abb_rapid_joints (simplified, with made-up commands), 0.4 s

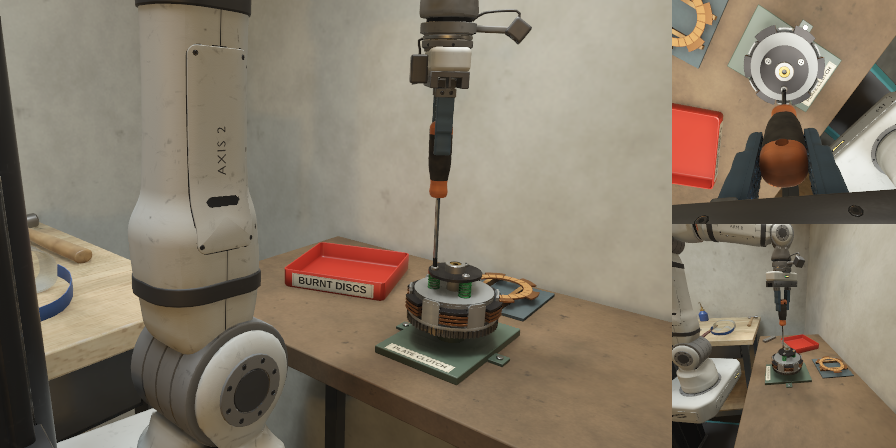R joints -9 -5 101 0 84 52, 431 56 289, 0 0 -100, -69 -73 0, 31. Torso joints 392. Camera -158 -445 384, 61 75 -26, 78 -63 2
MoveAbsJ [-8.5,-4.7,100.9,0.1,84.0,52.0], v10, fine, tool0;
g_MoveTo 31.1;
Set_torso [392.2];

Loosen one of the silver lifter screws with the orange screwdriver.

MoveAbsJ [-8.1,-4.9,101.5,0.4,83.7,-7.2], v10, fine, tool0;
g_MoveTo 0.2;
